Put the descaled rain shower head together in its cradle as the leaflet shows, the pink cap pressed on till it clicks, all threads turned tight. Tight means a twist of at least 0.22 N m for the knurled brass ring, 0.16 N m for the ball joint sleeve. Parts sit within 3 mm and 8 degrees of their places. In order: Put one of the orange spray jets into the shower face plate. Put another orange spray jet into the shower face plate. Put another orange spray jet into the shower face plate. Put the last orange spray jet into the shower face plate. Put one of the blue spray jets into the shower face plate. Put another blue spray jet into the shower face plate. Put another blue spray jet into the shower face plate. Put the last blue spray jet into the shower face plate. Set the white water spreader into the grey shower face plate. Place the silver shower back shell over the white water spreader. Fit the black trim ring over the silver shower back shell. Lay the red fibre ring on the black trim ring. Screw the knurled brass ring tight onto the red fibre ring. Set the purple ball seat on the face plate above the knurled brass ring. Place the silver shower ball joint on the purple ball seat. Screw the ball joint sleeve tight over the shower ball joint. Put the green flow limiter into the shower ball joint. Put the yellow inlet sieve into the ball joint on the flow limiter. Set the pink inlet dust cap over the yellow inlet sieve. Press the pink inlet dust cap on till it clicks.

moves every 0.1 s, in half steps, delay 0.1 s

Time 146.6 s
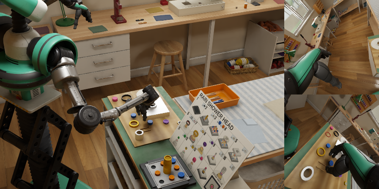C533 R502772616509600503458501591038t515520624i524573625m506573625r490540566l478539560e454719537 L421694719500600500440500420096t515512623i521394624m504394625r487393622l472396602e335688723

R452534591502466500500
R458532583502470498500
R471532559502480498500
R483530532502488500500
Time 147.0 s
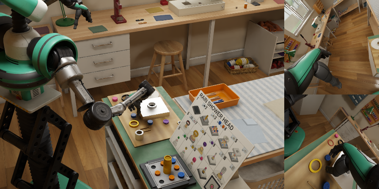C533 R493778634508600506438501579038t515520624i524573625m506573625r490540566l478539560e461722547 L421695719500600500440500420096t515512623i521394624m504394625r487393622l472396602e335688723

R494520510
hold
R500500500
hold
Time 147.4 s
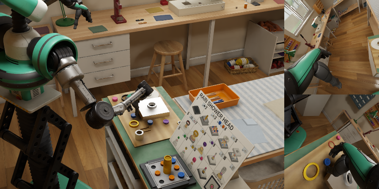C533 R492782636508599506436500577038t515520624i524573625m506573625r490540566l478539560e461723549 L421694719500600500440500420096t515512623i521394624m504394625r487393622l472396602e335688723

hold
hold
R500512500
R500522498t500502500i500497500m500497500
R500526498t500505500i500495500m500495500
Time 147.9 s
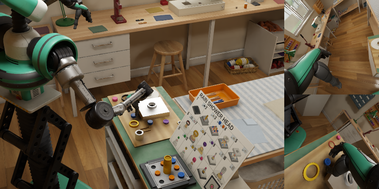C533 R492784637508600506436500577037t515521624i524572625m506572625r490540566l478539560e460724549 L421695719500600500440500420096t515512623i521394624m504394625r487393622l472396602e335688723

R502522500i500495500m500495500
Rt500504500i500495500m500495500
Rt500503500i500495500m500495500
R498500500t500503500i500495500m500495500
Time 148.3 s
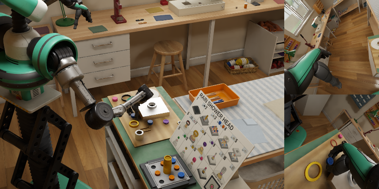C533 R492787637508599506436500577025t515526624i524566625m506566626r490540566l478539560e460725550 L421695719500600500440500420096t515512623i521394624m504394625r487393622l472396602e335688723

Rt500499500i500495500m500499500
Rt500501500i499499500m500498499
Rt500507498i499499499m500497498r500500499l501500499
Rt500509498m500497499r500500497l501500497
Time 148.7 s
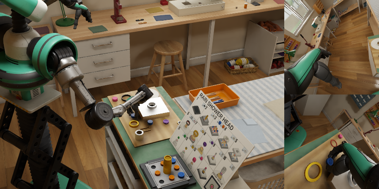C533 R492787637508599506436500577024t515525624i524564625m506564625r490540566l479539560e460725550 L421695719500600500440500420096t515512623i521394624m504394625r487393622l472396602e335688723

R502492498t500506499
R502476496i500498499r500500497l500500497
R507462478r500500497
R515456448500498500500l500501498
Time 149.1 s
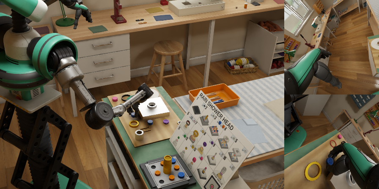C533 R493783635508599507436500577024t515526624i524564625m506565626r491540562l479539556e460723548 L421695719500600500440500420096t515512623i521394624m504394625r487393622l472396602e335688723

R522454419500496500500t500506499r499501498l500501498
R526452405t500507499i499497500m500496499
R526454399500496500500r500501498l500501498
R528460397r500501498
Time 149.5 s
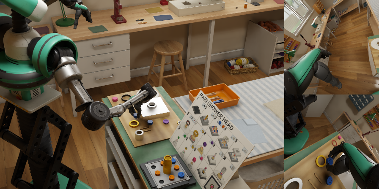C533 R497774617508599507434500575023t515526624i523564625m506565626r490541559l478541554e457717537 L421694719500600500440500420096t515512623i521394624m504394625r487393622l472396602e335688723

R530468395500496502500i500497499
R529478393
R531490391498496500500
R531502389498496500500
